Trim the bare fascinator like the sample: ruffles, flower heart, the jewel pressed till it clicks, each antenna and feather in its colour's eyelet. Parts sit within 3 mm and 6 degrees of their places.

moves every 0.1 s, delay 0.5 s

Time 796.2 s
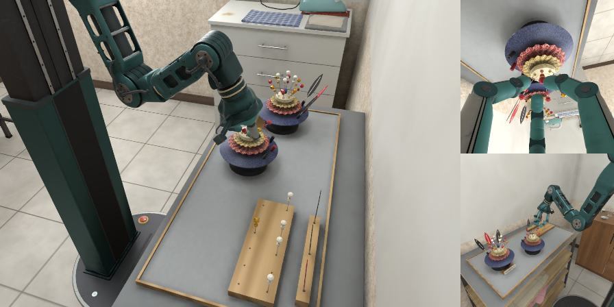C539 R509619425515586549449464578021t500481653i516509652m484509653e441597440

R529523463484502505500
R524537471486502505500
R517544480488502504500
R510544489491501502500
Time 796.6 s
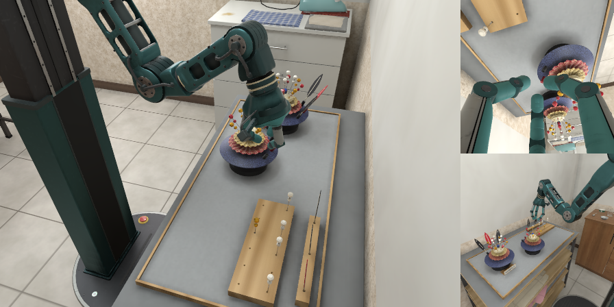C539 R522617408508595529454478586022t500480653i516509652m484509653e456590434

R504538496494501500500
R500530500
R499521501
hold
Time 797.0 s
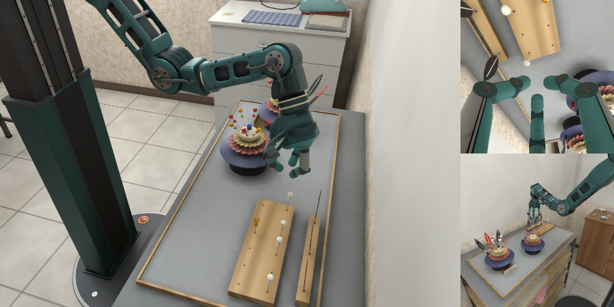C539 R532628393499600510458491590022t500480653i516509652m484509653e466583431

R500503500
R500500500500500500500
hold
R500500500t500504500i497498500m504498500
